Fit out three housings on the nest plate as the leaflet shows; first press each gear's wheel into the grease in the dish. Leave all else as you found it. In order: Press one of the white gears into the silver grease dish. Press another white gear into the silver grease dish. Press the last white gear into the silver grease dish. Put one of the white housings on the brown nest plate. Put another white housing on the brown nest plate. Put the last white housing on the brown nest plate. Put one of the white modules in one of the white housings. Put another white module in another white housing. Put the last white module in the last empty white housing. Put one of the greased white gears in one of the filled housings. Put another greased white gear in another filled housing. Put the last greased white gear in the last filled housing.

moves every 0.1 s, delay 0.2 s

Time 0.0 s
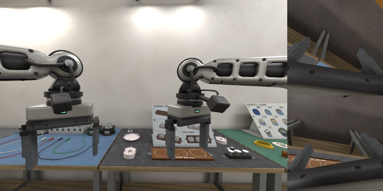C502 R528541312500600500408500461110e592496280 L451540303500600500408500462110e408497247 E477502

hold
E505510
E518535
E535568
E551599
E561618
E562620
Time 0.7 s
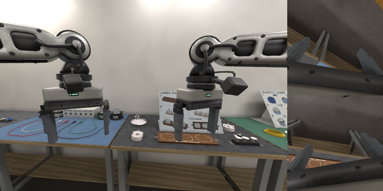C512 R536536309500600500405500470110e596492270 L459535307500600500405500470110e410493255 E483512

E554604
E538573
hold
hold
hold
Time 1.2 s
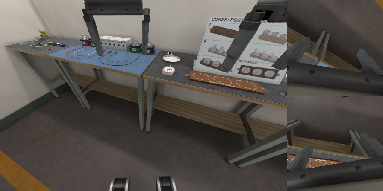C544 R558523298500600500400500498110e605478244 L484521318500600500400500499110e422479282 E499544

hold
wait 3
R500498500 L500498500
R500493500e500493500 L500493500e500493500
R500486500e500485500 L500486500e500485500
R500480500e500480500 L500480500e500480500
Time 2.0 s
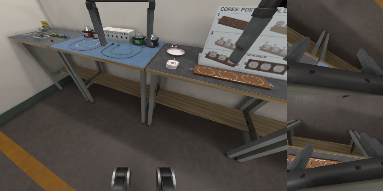C546 R560522297500600500400500500110e605477242 L485520318500600500400500500110e423478283 E500546

R500475500e499478500 L500475500e501479500
R500475500e499478500 L500475500e501478500
R500477500e499479500 L500477500e501478499
R500480500e500480500 L500480500e500480500
R500481500e500480500 L500481500e500481500
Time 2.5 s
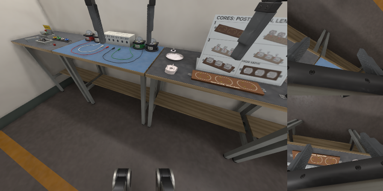C546 R560520297500600500400500500110e605477242 L485519318500600500400500500110e424478283 E500546

R500482500e500481500 L500482500e500481500
R500481500e500481500 L500481500e500481500
R500482500e500481500 L500481500e500481500
R500482500e500481500 L500481500e500481500
R500483500e501481500 L500483500e499481501
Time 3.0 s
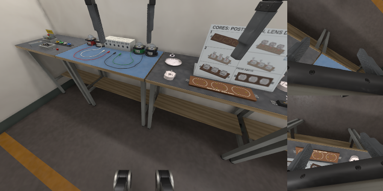C546 R560520297500600500400500500110e605477242 L485519318500600500400500500110e424478283 E500546

R500488500e502483501 L500488500e498483501
R500495500
hold
hold
hold
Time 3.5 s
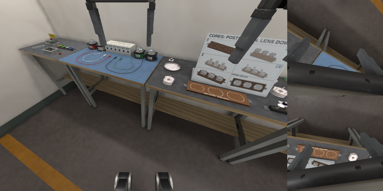C546 R560522297500600500400500500110e606477242 L485521318500600500400500500110e423478284 E500546

hold
hold
B500500494
B500500483
B500500471
R501500500 B500500461
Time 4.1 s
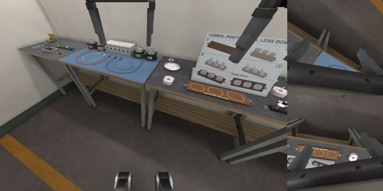C546 R560522297500600500400500500110e606477242 L485521318500600500400500500110e424478283 E500546

L501500500 B500500451
B500500442
R501500499 B500500435
B500500430
B500500426
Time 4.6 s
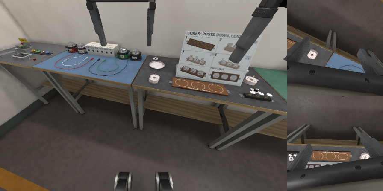C546 R560522297500600500400500500110e606477242 L485521318500600500400500500110e424478284 E500546

L501499500 B500500425
B500500425
B500500427
B500500430
L499500500 B500500436
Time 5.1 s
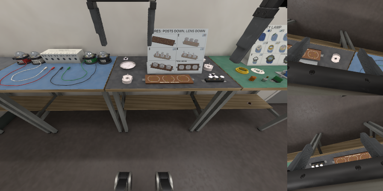C546 R560522297500600500400500500110e606477242 L486521318500600500400500500110e424478284 E500546

B500500444
B500500453
B500500462
B500500473
R499500501 L499500500 B500500485
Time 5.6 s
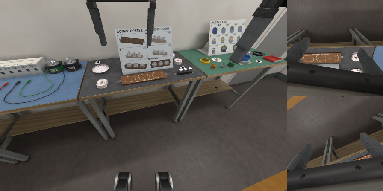C546 R560522297500600500400500500110e606477242 L486520318500600500400500500110e424478284 E500546

B501500495
B507500500
B516500501
B526500500
B535500500
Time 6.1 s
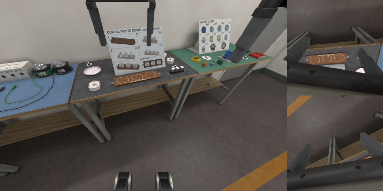C546 R560522297500600500400500500110e606477242 L485520318500600500400500500110e424478284 E500546

B542500500
B549500501
B555500501
B560500501
B564500500
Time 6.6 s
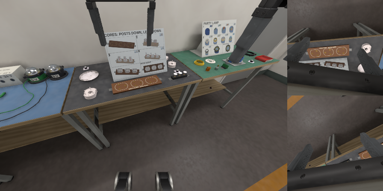C546 R560522297500600500400500500110e606477242 L485520318500600500400500500110e424478284 E500546

B567500500
B568500501
B567500501
B565500501
L500500499 B562500501
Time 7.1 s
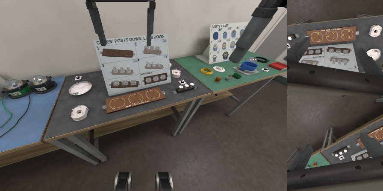C546 R560522297500600500400500500110e606477242 L485521318500600500400500500110e424478283 E500546

B559500501
B554500500
B547500500
B539500501
B531500501
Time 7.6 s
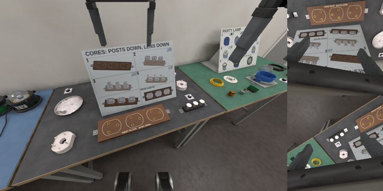C546 R560522297500600500400500500110e606477242 L485521318500600500400500500110e424478283 E500546

B523500500
B514500500
B505500501
B500500510
B500500526
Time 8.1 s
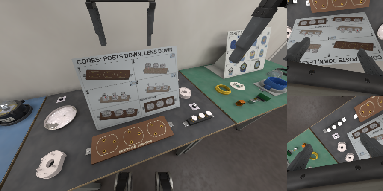C546 R560522297500600500400500500110e606477242 L485521318500600500400500500110e423478283 E500546

R499500501 L499500500 B500500543
L498501501 B500500555
B501500562
B501500564
R499500501 L500500501 B500500561
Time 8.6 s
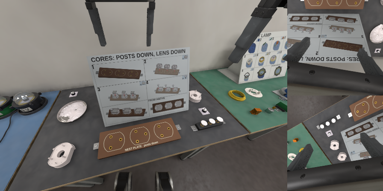C546 R560522297500600500400500500110e605477242 L485521318500600500400500500110e423478283 E500546

B500500553
R500500499 B500500541
L501500500 B500500525
hold
R502500499
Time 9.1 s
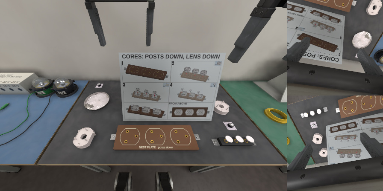C546 R559522297500600500400500500110e605477242 L485521318500600500400500500110e423478283 E500546

L501500500
R500500500
L500500500
hold
hold
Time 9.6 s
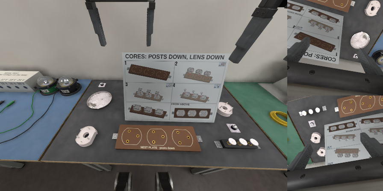C546 R560522297500600500400500500110e606477242 L485521318500600500400500500110e423478283 E500546

L504501510500500498460
L509502523501500496460
L516503540502500492460
L521504553502500489460
L523505558502500489460
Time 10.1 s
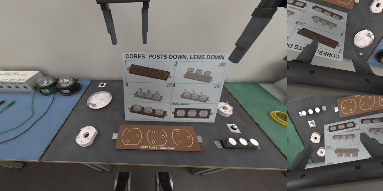C546 R560522297500600500400500500110e606477242 L488521325504600501400504500065e425480286 E500546

L523505556503501489484
L518503544503501491500
L512502530502500494500
L506501516
L502500506
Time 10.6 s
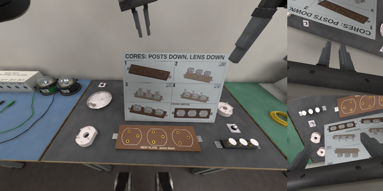C546 R560522297500600500400500500110e605477242 L499523353523597503403523502020e443491296 E500546

hold
hold
hold
R501500500
R504500500500502500500
R507501499501504499500
